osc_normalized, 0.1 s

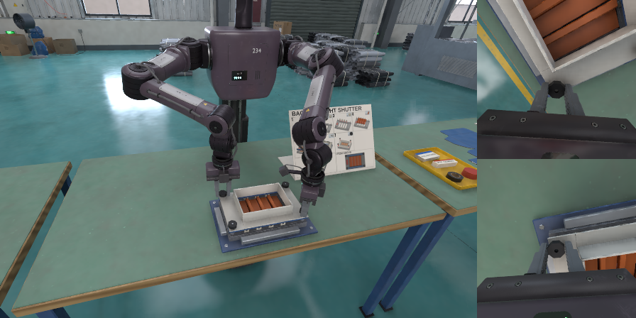R 469 -175 875, 0 0 -100, 10 100 0, 28. L 616 69 876, 0 0 -100, -85 53 0, 26. Base. Camera 1129 -311 1449, -81 23 -54, 26 97 3

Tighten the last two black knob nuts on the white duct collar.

[0.001, 0.002, -0.001, 0.000, 0.000, 0.000, 0.31, 0.002, 0.001, -0.002, 0.000, 0.000, 0.000, 0.31, 0.000, 0.000, 0.000]
